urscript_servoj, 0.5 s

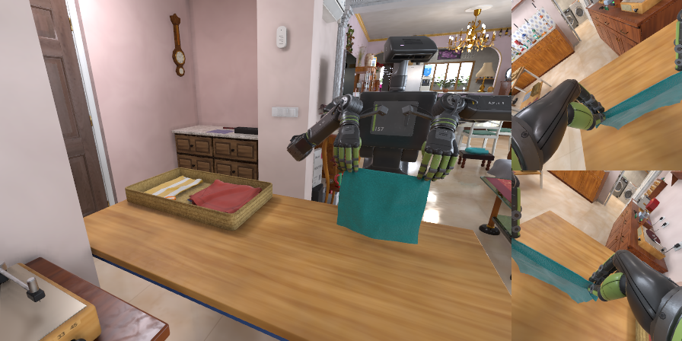R joints 55 26 -39 117 36 -105 53, 497 -97 1049, 4 14 -99, 100 3 5, 1, tips 16 34 125, 22 50 126, 4 50 126, -13 47 122, -27 49 110. L joints 96 41 -90 117 58 -75 82, 498 92 1052, 4 -14 -99, -100 1 -5, 0, tips 16 -35 125, 22 -49 125, 4 -50 125, -13 -47 122, -28 -49 110. Torso joints 444. Base. Camera 1334 -21 1295, -85 -44 -31, -45 89 -1
servoj([0.9534, 0.4466, -0.6775, 2.0476, 0.6288, -1.8256, 0.9304]) # right
rq_move(251) # right
set_thumb([0.016, 0.034, 0.125]) # right
set_index([0.022, 0.050, 0.126]) # right
set_middle([0.004, 0.050, 0.126]) # right
set_ring([-0.013, 0.047, 0.122]) # right
set_little([-0.027, 0.049, 0.110]) # right
servoj([1.6798, 0.7179, -1.5755, 2.0362, 1.0193, -1.3145, 1.4347]) # left
rq_move(255) # left
set_thumb([0.016, -0.035, 0.125]) # left
set_index([0.022, -0.049, 0.125]) # left
set_middle([0.004, -0.050, 0.125]) # left
set_ring([-0.013, -0.047, 0.122]) # left
set_little([-0.028, -0.049, 0.110]) # left
set_torso([0.444])
set_base([0.000, 0.000, 0.0000])

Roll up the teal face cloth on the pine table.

servoj([0.9535, 0.4470, -0.6769, 2.0444, 0.6294, -1.8235, 0.9283]) # right
rq_move(255) # right
set_thumb([0.017, 0.053, 0.119]) # right
set_index([0.020, 0.040, 0.122]) # right
set_middle([0.005, 0.044, 0.123]) # right
set_ring([-0.013, 0.047, 0.121]) # right
servoj([1.6793, 0.7173, -1.5759, 2.0326, 1.0201, -1.3130, 1.4319]) # left
set_thumb([0.017, -0.055, 0.118]) # left
set_index([0.020, -0.041, 0.122]) # left
set_middle([0.005, -0.047, 0.123]) # left
